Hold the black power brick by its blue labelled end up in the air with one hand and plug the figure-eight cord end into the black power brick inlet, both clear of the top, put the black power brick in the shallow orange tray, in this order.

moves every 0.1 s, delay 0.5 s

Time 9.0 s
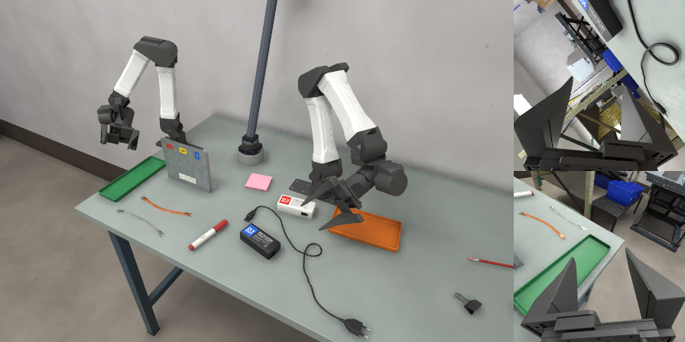C536 R382645485500535406410459484075 L534646397421534450559565452075

hold
L499501500500502498500
L496502500499505495500
L493504501499509490500
L490505501498514486500
L490506500497516482500
L490507500496518479500
L490509501495518478500
L491510502495519477500
L492510502495519477500
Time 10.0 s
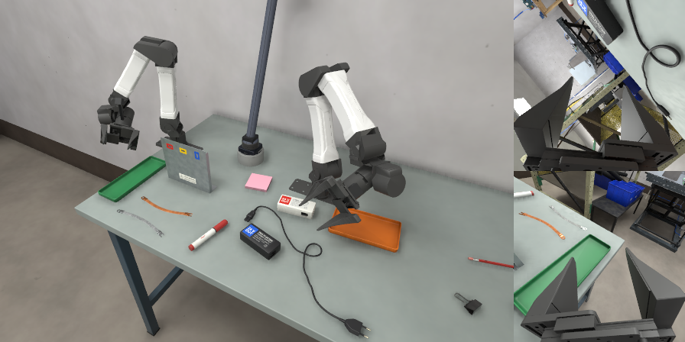C536 R382645485500535406410459484075 L532647398419537455558562447075

L493510502494519477500
L493510502494518476500
L493509502493518476500
L493508501493518476500
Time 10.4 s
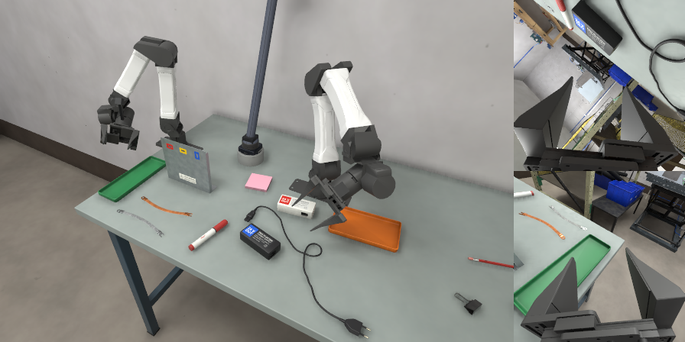C536 R382645485500535406410459484075 L527648398419549468556549433075

L493507499493518476500
L493507498493518476500
L493507498493518476500
L493508499492517476500
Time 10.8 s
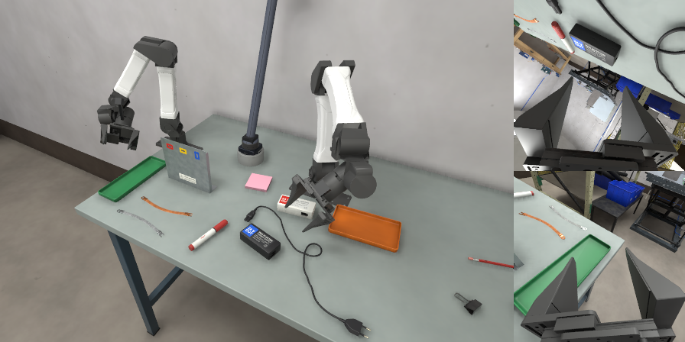C536 R382645485500535406410459484075 L522650399424562480549534420075

L494507499492517476500
L495507499492517476500
L496505499492517476500
L496504498492518476500
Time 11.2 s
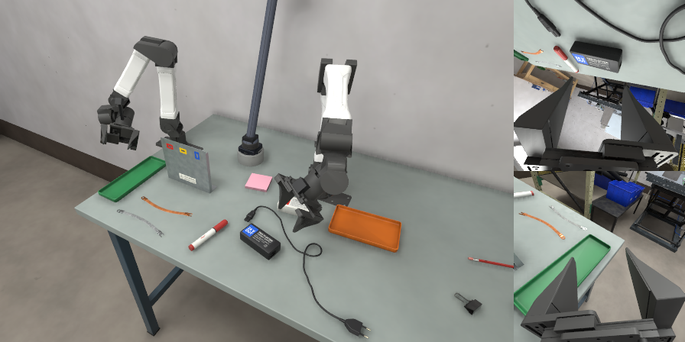C536 R382645485500535406410459484075 L517651400434574489537520409075

L496503498492518476500
L496503498492518475500
L496503498492518475500
L496503499492518475500
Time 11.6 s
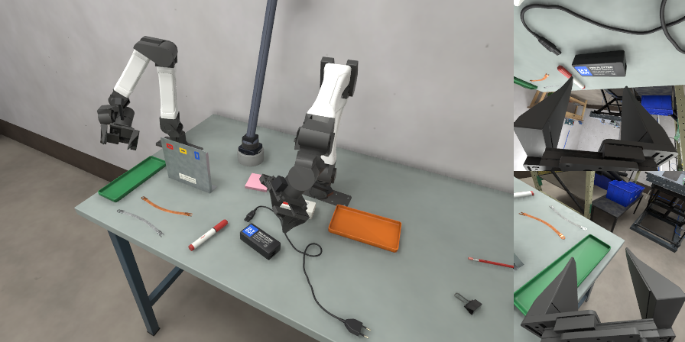C536 R382645485500535406410459484075 L513653401448585494522507403075

L496502499492518476500
L496501499492518476500
L495500498492518476500
L494500498492519476500
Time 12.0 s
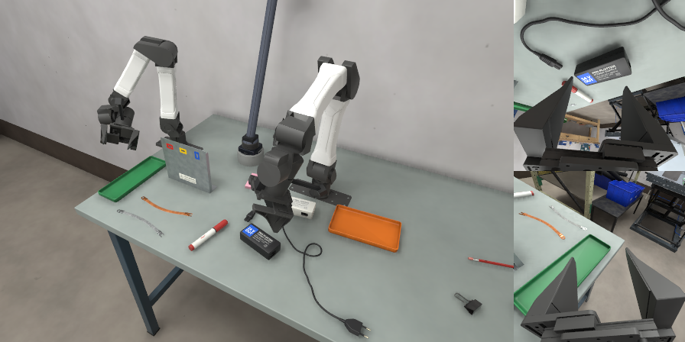C536 R382645485500535406410459484075 L509654402465594496504498400075

L494499498492519477500
L495499498492520477500
L495498498492520477500
L494497498491520477500
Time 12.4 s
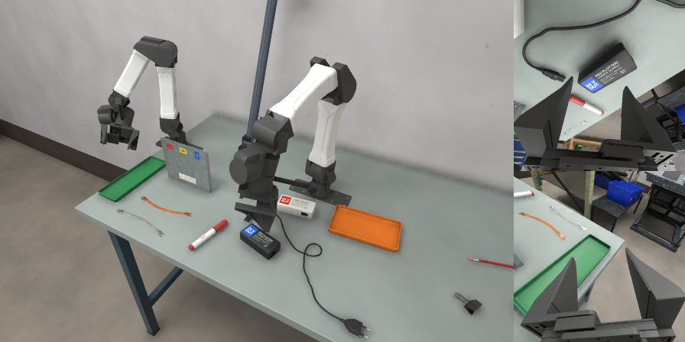C536 R382645485500535406410459484075 L506655403483598495485492401075

L493497497491520477500
L492497498491520477500
L490497498492520478500
L489498498492520479500
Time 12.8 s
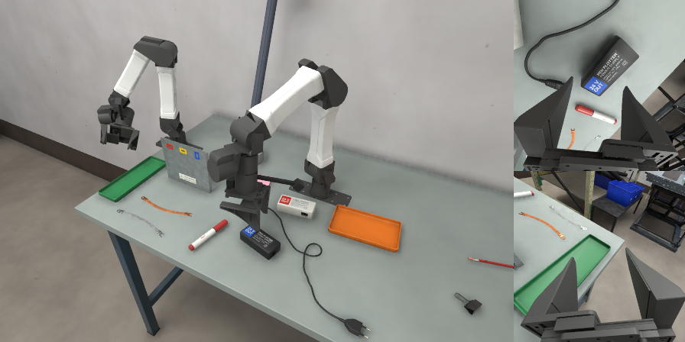C536 R382645485500535406410459484075 L502656404501599490465491407075

L490498498493519480500
L492500497493516483500
L494502497494514485500
L496502496495510488500
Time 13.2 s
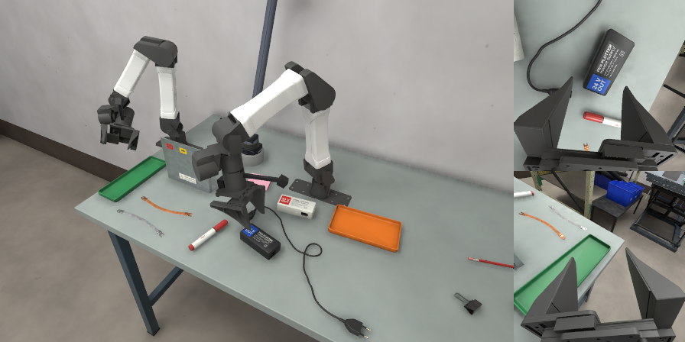C536 R382645485500535406410459484075 L498657405517597481447493416075

hold
hold
hold
L499498497
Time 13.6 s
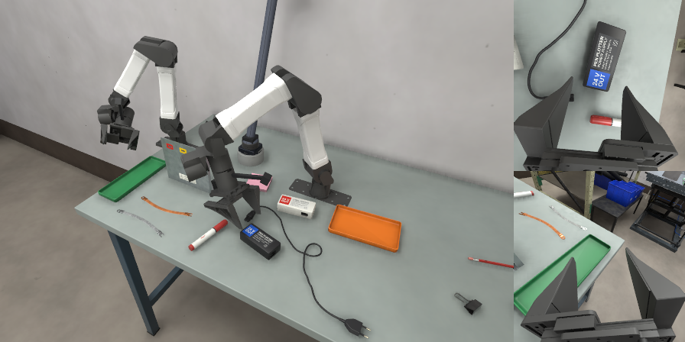C536 R382645485500535406410459484075 L495658406528592473433498425075

L501506498500502498500
L504514499502501498500
L506523499503501498500
L507531500505500498500
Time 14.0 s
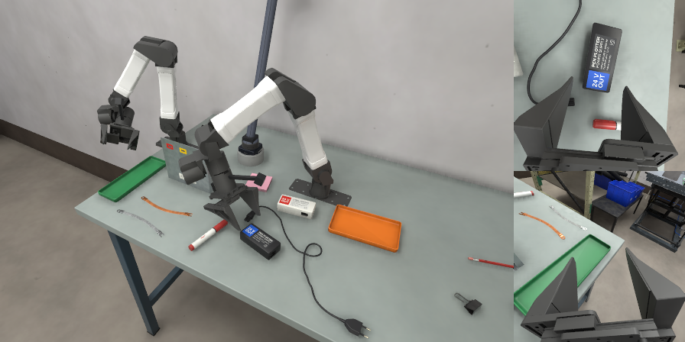C536 R382645485500535406410459484075 L495658406532590470430501428075

L506535500
L504536500505500500500
L502533500
L500528500
hold
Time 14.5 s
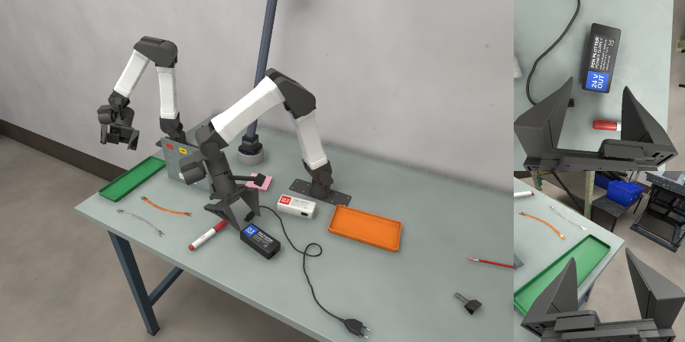C536 R382645485500535406410459484075 L496660406533590470430502429075

hold
hold
L501509500502500500460
L502508501502500499460
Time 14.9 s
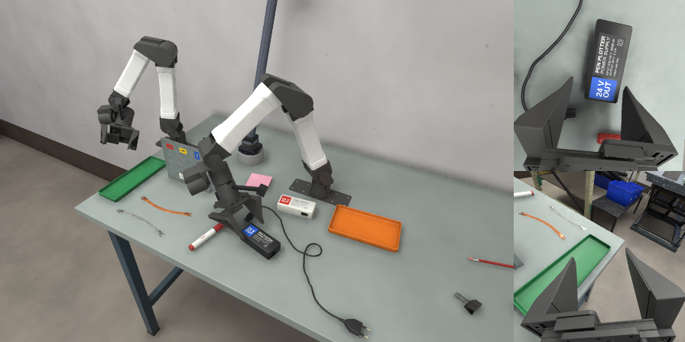C536 R382645485500535406410459484075 L498668406534590473430505429075

L503508501502500499460
L504508502502500498490
L504508501502500498490
L504508501502500498490
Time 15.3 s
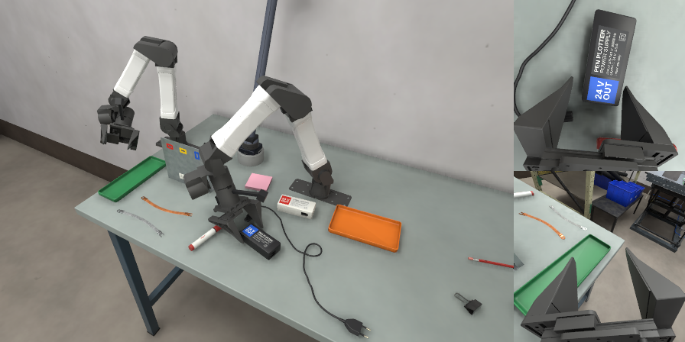C536 R382645485500535406410459484075 L497671405532591472430503429074

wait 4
L503502501502498500500
L503496502502495502500
L503490502502489505500
L504484502503484508500
L504479503503478511500
L503476504502474514500
L503473505502472514500
L504473504501471513500
